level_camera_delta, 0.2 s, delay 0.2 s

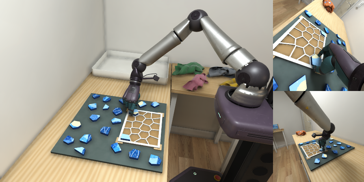R 19 624 802, 1 100 0, -29 1 -96, 22, tips 15 20 124, 15 71 126, 7 43 67, -10 41 60, -21 40 55. Base. Camera 659, 3 53 85, 100 -5 0

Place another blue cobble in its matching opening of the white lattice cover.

R500500500500500500501t499499500i500501500m500500500r500500500l500500500 B500500500
